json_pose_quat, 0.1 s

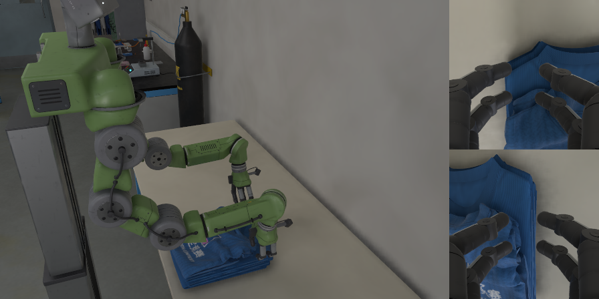R 485 -139 121, 5 32 -94, 0 -95 -32, 29, tips 18 -23 146, 18 22 147, -18 22 147, -18 -22 147. L 536 134 105, 5 -20 -98, 0 -98 20, 28, tips 18 23 146, 18 -21 146, -18 -21 146, -18 21 146. Base. Camera 50 -985 982, 30 84 -46, 94 -34 0
{"right": {"position": [0.485, -0.139, 0.121], "rotation": [0.164, -0.986, 0.006, -0.024], "gripper": 0.029, "thumb": [0.018, -0.023, 0.146], "index": [0.018, 0.022, 0.147], "middle": [-0.018, 0.022, 0.147], "ring": [-0.018, -0.022, 0.147]}, "left": {"position": [0.536, 0.134, 0.105], "rotation": [0.099, 0.995, 0.004, 0.024], "gripper": 0.028, "thumb": [0.018, 0.023, 0.146], "index": [0.018, -0.021, 0.146], "middle": [-0.018, -0.021, 0.146], "ring": [-0.018, 0.021, 0.146]}, "base": [0.000, 0.000, 0.000]}

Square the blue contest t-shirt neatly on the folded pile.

{"right": {"gripper": 0.030, "thumb": [0.018, -0.024, 0.147], "index": [0.018, 0.023, 0.147], "middle": [-0.018, 0.023, 0.147], "ring": [-0.018, -0.023, 0.147]}, "left": {"gripper": 0.032, "thumb": [0.018, 0.024, 0.146], "index": [0.018, -0.024, 0.147], "middle": [-0.018, -0.024, 0.147], "ring": [-0.018, 0.024, 0.147]}}
